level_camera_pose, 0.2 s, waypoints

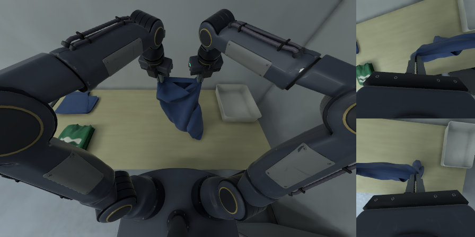R 97 328 440, 0 93 37, 98 -6 16, 4. L -78 328 441, 1 93 37, 94 12 -32, 4. Base. Head 0 55. Camera 822, 0 82 57, 100 0 0
R524582360500593537598494516004 L480582360501593537594512468004 B500500500 E500500

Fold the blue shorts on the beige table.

R524582361500593537599494516003 L480582360500593537594513468003
